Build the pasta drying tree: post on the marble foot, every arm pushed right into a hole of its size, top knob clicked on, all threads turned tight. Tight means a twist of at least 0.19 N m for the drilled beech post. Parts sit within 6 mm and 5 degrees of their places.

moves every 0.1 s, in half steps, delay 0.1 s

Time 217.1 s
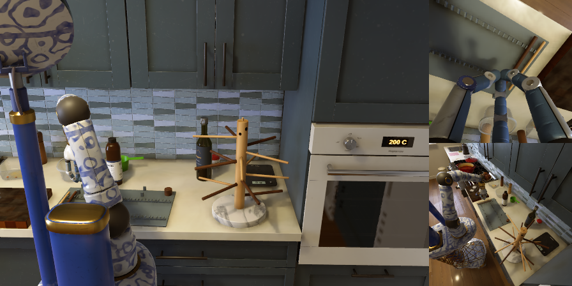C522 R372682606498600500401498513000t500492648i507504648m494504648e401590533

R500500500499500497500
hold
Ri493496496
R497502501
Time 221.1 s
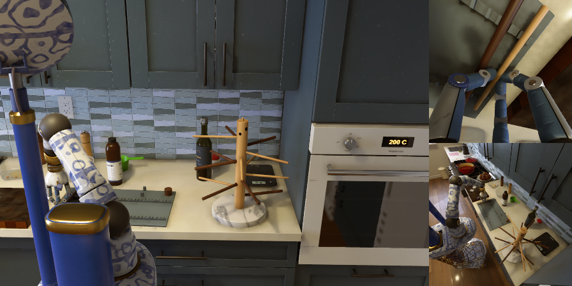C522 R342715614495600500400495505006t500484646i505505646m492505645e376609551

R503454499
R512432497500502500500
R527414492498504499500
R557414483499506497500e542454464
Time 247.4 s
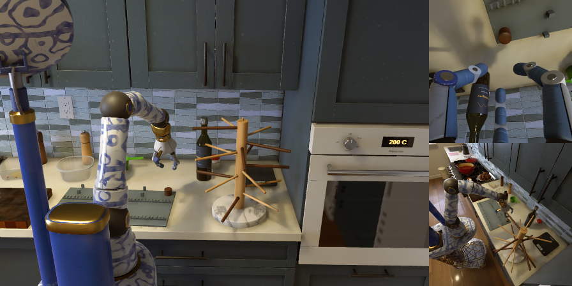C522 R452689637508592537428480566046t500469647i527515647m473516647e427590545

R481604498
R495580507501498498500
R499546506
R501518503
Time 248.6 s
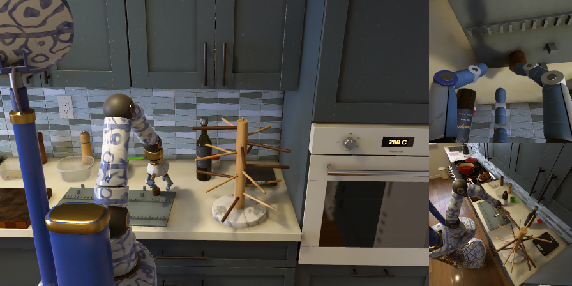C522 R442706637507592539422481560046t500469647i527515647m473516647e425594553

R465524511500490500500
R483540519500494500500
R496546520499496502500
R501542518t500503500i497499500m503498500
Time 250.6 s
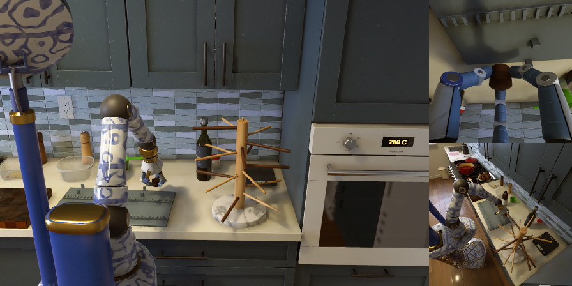C522 R439700641506592539422480559028t500478646i519511646m481510645e423593552

R537374485500516500500t500518491i477486486m522488487
R544374484500520500500t500519490i476486485m523487486
R548376484498522499500t500519491
R549376482498522499500
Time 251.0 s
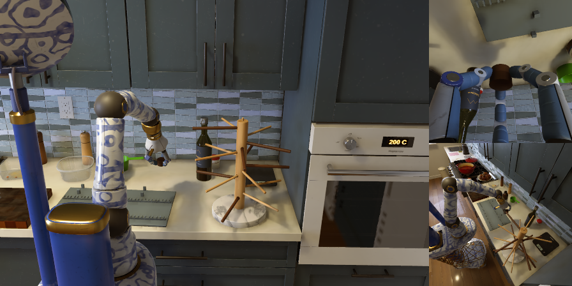C522 R449670638512592537432480571028t500479645i519511645m482510645e423588539

R547378481500522500500
R549376482500522500500
R549378482498524499500
R552380481498524499500
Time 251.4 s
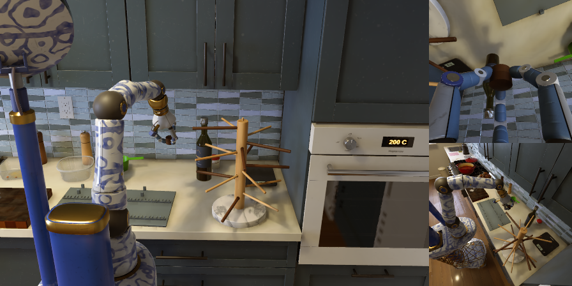C522 R458647634517592535443480580027t500479645i519511645m482510645e425586533

R560384478500524500500
R569390476500524500500
R583402471498522499500
R592412468498522499500
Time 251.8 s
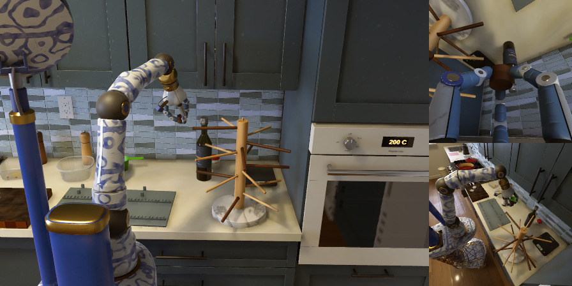C522 R473623629522592532457480588027t500479645i519511645m482510645e427587536

R603426464501520498500
R609442460501518498500
R617458457498516499500
R621472457498516499500
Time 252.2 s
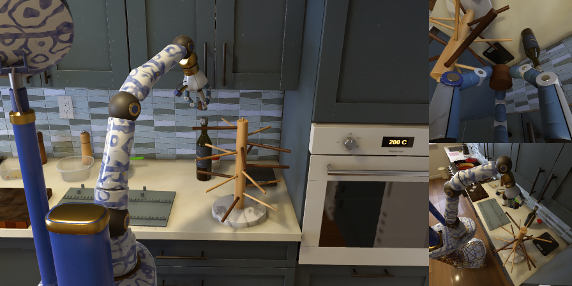C522 R496610620526592528469480593027t500479645i519511645m482510645e436591545

R626486457501512498500
R621496457501506498500
R604506462
R579512473
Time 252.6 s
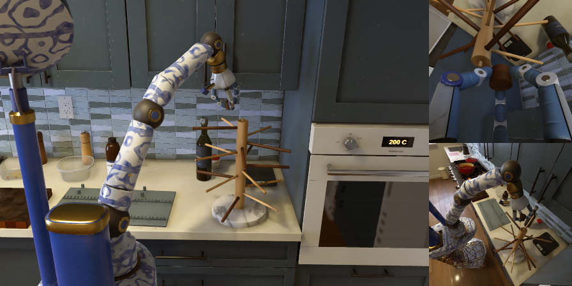C522 R522609611528592527474480595027t500479645i519511645m482510645e454599551

R546506485
R518502495t500513494i483488491m517492492
R504500500t500513495m516492493
Ri483489491
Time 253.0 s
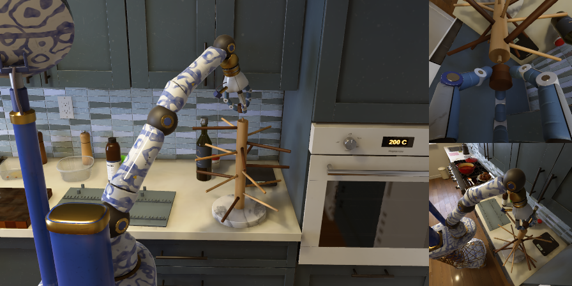C522 R526610609528592527474480595028t500478645i520511646m482511645e460603551

hold
hold
R500514500495502502500
R502530501489502506500
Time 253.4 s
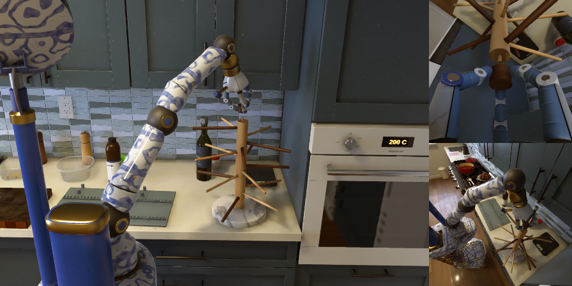C522 R527611609528593526475481595028t500478646i520511646m482511646e460603552

R504528502
R504518502
R498508499t500514493i482489490m517491491
R500506500t500513494i483489491m516491492
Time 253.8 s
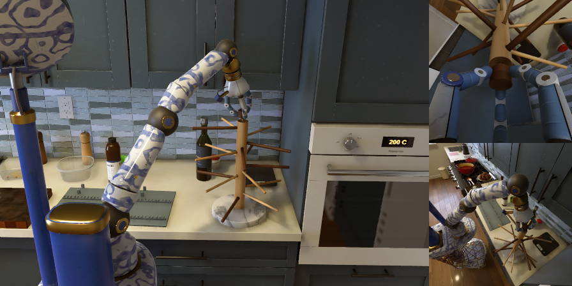C522 R527616609526594522475484596028t500478646i520511646m482511646e459603553

R503508503
R500508500
R498506499
hold
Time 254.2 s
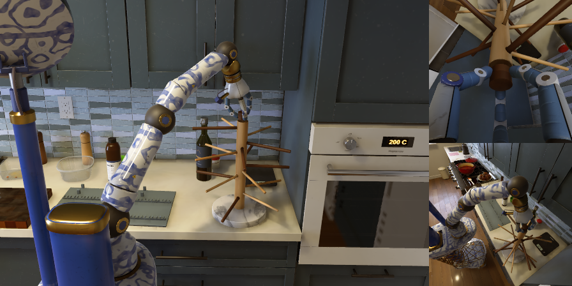C522 R527617610526594522475484596028t500478646i520511646m482510646e457602552

hold
hold
R500504500
R500510500
R500512500
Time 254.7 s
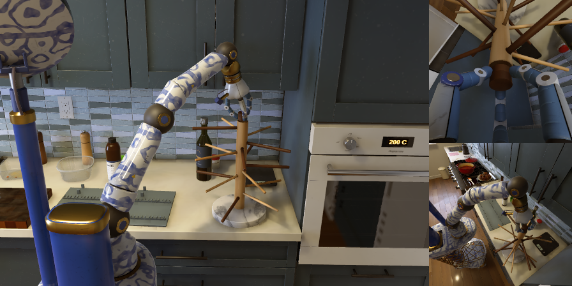C522 R527618610526594522475484596028t500478646i520511646m482510646e456601551

R498510499
R500508500t500514493i482488490m517491491
Rt500516492i481486489m520490489
R499500502t500518491i479485487m523488487
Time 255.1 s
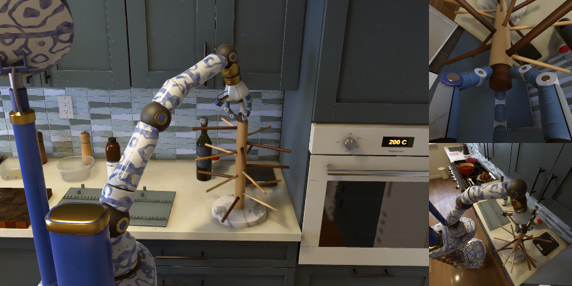C522 R527619609526594522475484596027t500479645i518512645m481510646e455600551

R499494502t500519491i478484486m524488486
R499492502
Rt500516492i480486488m521490488
Rt500513494i485488492m516493492
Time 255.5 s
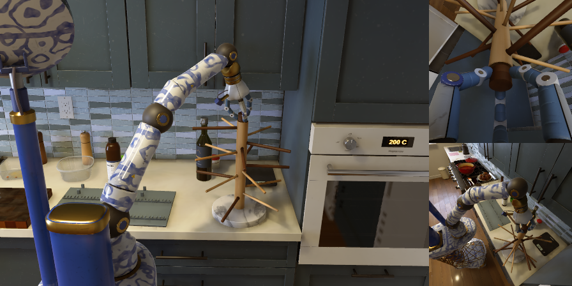C522 R527618610526594522475484596027t500479645i519511645m482510645e456601552

hold
hold
R500502500i482488490m517491491
R498506499t500516492i479487488m519490489
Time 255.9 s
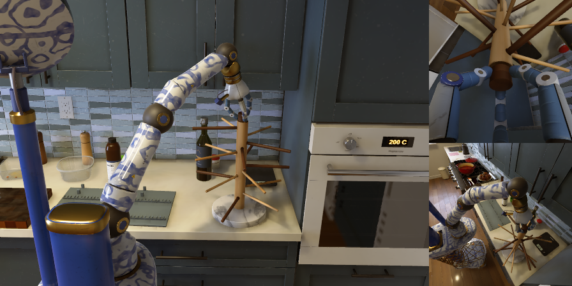C522 R527618610526594522475484596028t500478645i520511646m482511645e456601552

R498510499t500513494i483489491m515492492
R498514499t500514494i482488490m517491492
Rt500516493i481486489m520490490
Rt500518492i480484488m524488487
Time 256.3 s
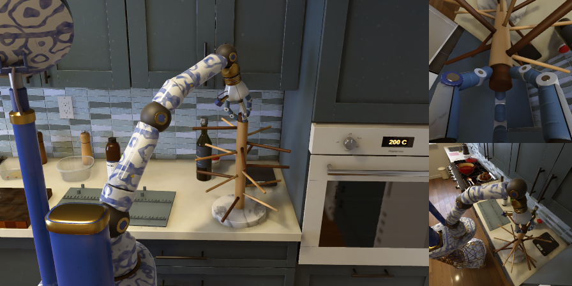C522 R527619609526594523475484596027t500479645i517512645m480510646e454599551

R501498503t500518491i480483487m526488485
R501490503
R501490503
Rt500517492i481486489m521490489
